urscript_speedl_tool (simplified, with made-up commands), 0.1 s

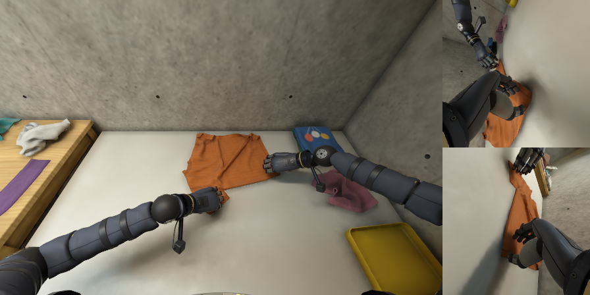R 226 621 415, -7 91 42, -100 -5 -6, 34, tips 15 22 124, 21 71 125, 4 71 125, -13 71 121, -28 74 109. L -45 622 264, -2 91 42, -98 5 -17, 33, tips 15 -23 124, 21 -70 125, 4 -71 126, -13 -72 121, -27 -74 109. Base. Head 0 49. Camera 648, 0 75 66, 100 0 0

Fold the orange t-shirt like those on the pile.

right: speedl(in_tool([0.021, -0.001, 0.018, -0.04, 0.18, -0.07]), a=5)
right: rq_move(165)
right: set_thumb([0.000, 0.000, 0.000])
right: set_index([0.000, 0.000, 0.000])
right: set_middle([0.000, 0.000, 0.000])
right: set_ring([0.000, 0.000, 0.000])
right: set_little([0.000, 0.000, 0.000])
left: speedl(in_tool([0.015, -0.002, 0.031, 0.10, 0.10, 0.04]), a=5)
left: rq_move(168)
left: set_thumb([0.000, 0.000, 0.000])
left: set_index([0.000, 0.000, 0.000])
left: set_middle([0.000, 0.000, 0.000])
left: set_ring([0.000, 0.000, 0.000])
left: set_little([0.000, 0.000, 0.000])
set_base([0.000, 0.000, 0.00])
set_head([0.00, 0.00])
